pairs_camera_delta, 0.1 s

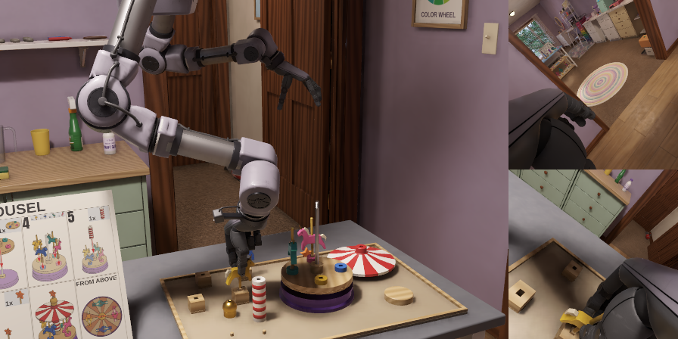R -32 204 1207, 4 97 22, -34 -19 92, 7, tips 15 34 124, 21 55 126, 5 56 125, -12 41 58, -27 38 54. L 137 -200 1776, 10 96 28, -99 11 -4, 96, tips 15 12 123, 26 -105 124, 5 -106 125, -16 -106 122, -40 -102 103. Base. Camera 612, -2 -96 -28

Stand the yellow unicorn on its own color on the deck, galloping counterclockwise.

R: position x=+1 y=-14 z=-5 rotation rx=+0.0 ry=+0.0 rz=-0.1 grip=-7 thumb thumb_x=+3 thumb_y=+24 thumb_z=-10 index index_x=-1 index_y=-14 index_z=-5 middle middle_x=+0 middle_y=-9 middle_z=-5 ring ring_x=+0 ring_y=+1 ring_z=-1 little little_x=+0 little_y=+1 little_z=-1 | L: position x=+0 y=+0 z=+0 | base forward=+0 left=+0 turn_left=+0.0
